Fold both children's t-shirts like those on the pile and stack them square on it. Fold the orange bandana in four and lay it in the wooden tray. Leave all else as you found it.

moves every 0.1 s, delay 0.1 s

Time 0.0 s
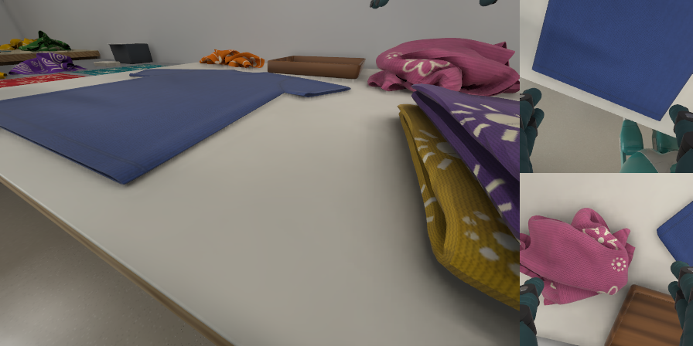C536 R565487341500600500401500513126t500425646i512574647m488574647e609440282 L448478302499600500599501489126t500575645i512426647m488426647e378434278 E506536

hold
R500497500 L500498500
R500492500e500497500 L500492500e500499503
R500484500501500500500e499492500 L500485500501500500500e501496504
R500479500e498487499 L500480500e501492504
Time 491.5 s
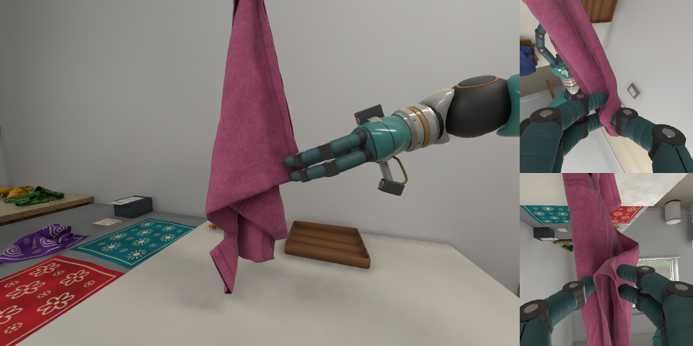C508 R516509322408534518481500402019t500482645i512518646m488519646e604493245 L494442320574560530508447585000t500506643i512493646m488493645e388437275 E518508

Rt500511496i500491497m500491497
Rt500515494i500489496m500489496
hold
Rt500508497i500493498m500493498
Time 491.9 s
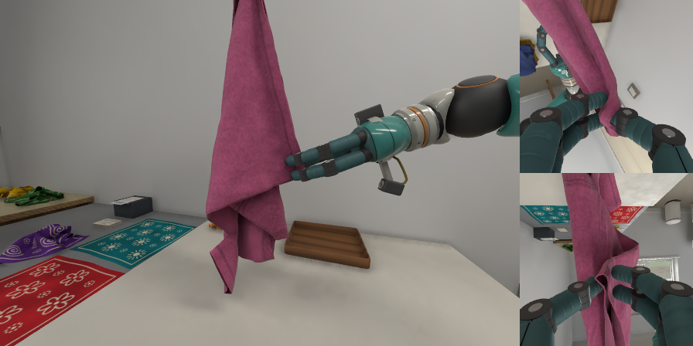C508 R516509322408534518481500402003t500491642i512511644m488512644e604493245 L494442320574560530508447585000t500506643i512493646m488493645e388437275 E518508

Rt500506499i500495499m500494499
Ri500495499
Rt500506498i500494498m500494498
Rt500507497i500493498m500493498
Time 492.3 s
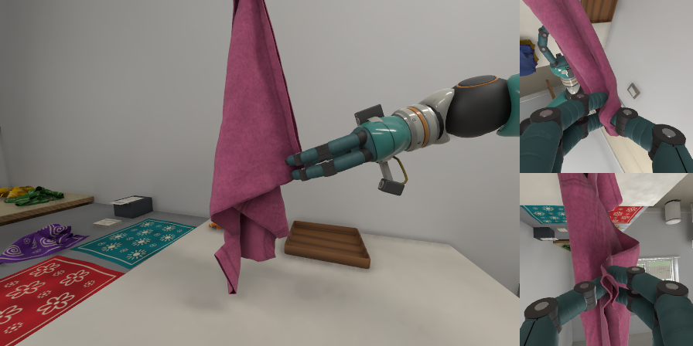C508 R516509322408534518481500402000t500495642i512508644m488508644e604493245 L494442320574560530508447585000t500506643i512493646m488493645e388437275 E518508

Ri500492498
hold
Rt500508496i500492497m500492497
Rt500509496
hold
R500499499m500492497
R505496497501501498500i500492497
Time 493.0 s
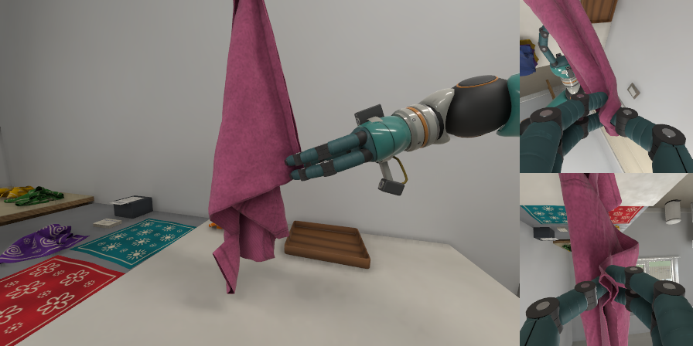C508 R516509322408534518481500402000t500495642i512507645m488508645e604493245 L494442320574560530508447585000t500506643i512493646m488493645e388437275 E518508

R512492495501502497500
R515491493501503496500t500509496 L500499499500500501500
R514490493501503496500
R515489493502503496500i500491496m500491496 L500500500500499501500
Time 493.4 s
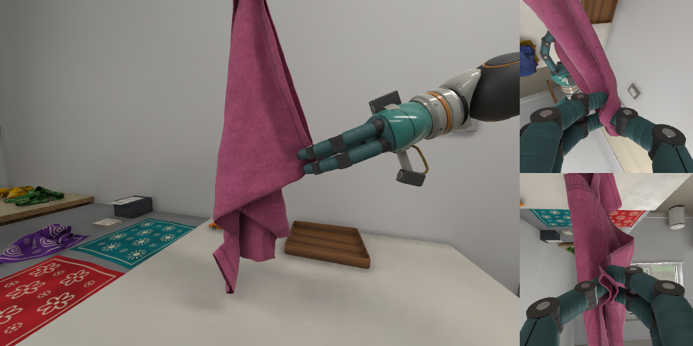C508 R521506319410538522477502403000t500495642i512507645m488507645e608489242 L494442319573561530509448585000t500506643i512493646m488493645e388437275 E518508

R516489493502504495500t500510495e514481486
R516488492502504495500e514479485 L499501500501500501500
R517486491502504495500 L499501500501500501500
R517485491501504495500
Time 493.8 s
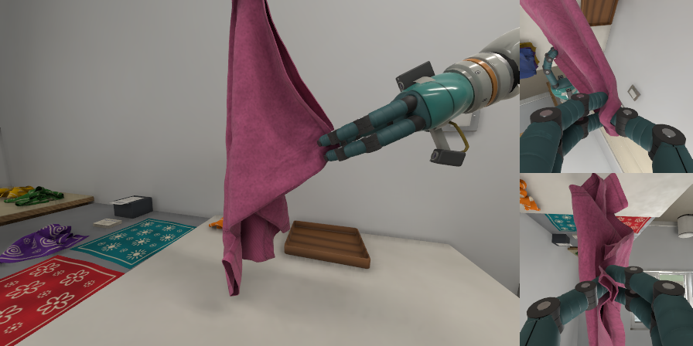C508 R528501316415544528472507404000t500495643i512507645m488507645e614481236 L494442320572562531509447584000t500506643i512493646m488493645e388437275 E518508

R518483492502504494500 L499500500500499501500
R518483491502505493500 L499501500
R518481491502505493500 L499501500500500501500
R517480491503505493500 L499501500501500502500
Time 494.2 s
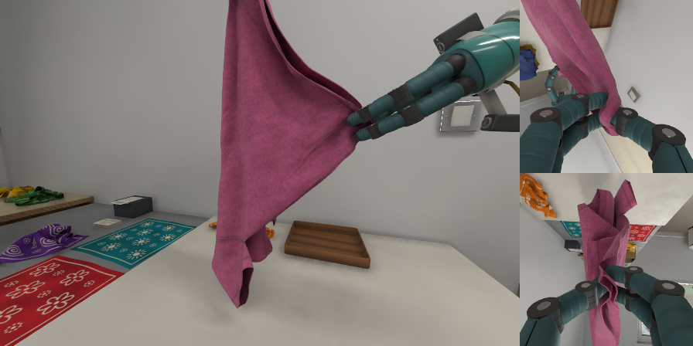C508 R536493312422551536466513407000t500495643i512507645m488507645e619472228 L493442320571562532509447584000t500506643i512493646m488493645e388437275 E518508

R516479491503506493500 L499501500
R515478491503506493500 L499501500500499501500
R514477492502506492500 L498501501500499501500
R512477492503505491500 L498501500501499502500
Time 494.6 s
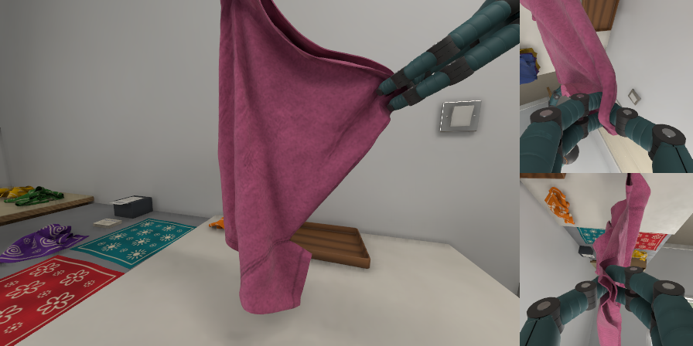C508 R544482308433558546459522412000t500495643i512507645m488507645e622460218 L493443320570564533509447584000t500506643i512493646m488493645e388436275 E518508

R511476493503505490500 L498501500501499503500
R510476493503505490500 L498501500501499503500
R509476493503504490500 L498501501500499503500
R509477494503504490500 L498502501500499502500
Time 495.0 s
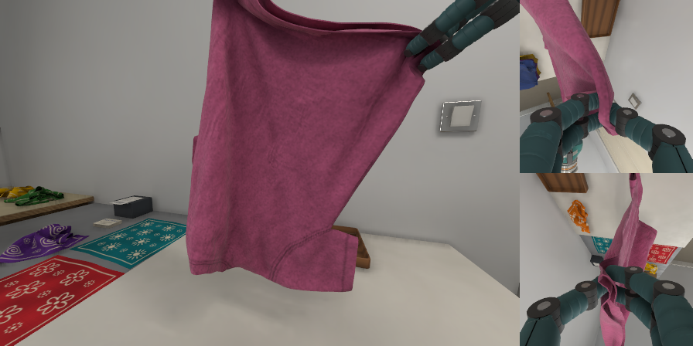C508 R549472305445565553457532416000t500495643i512507645m488507645e621451213 L492443320566566535511446584000t500506643i512493646m488493645e389436275 E518508

R508477495504504491500 L498502501501499502500
R507478495503503492500 L498502501501499503500
R506478495503503492500 L498501500
R505480496503503492500 L498501500500500502500
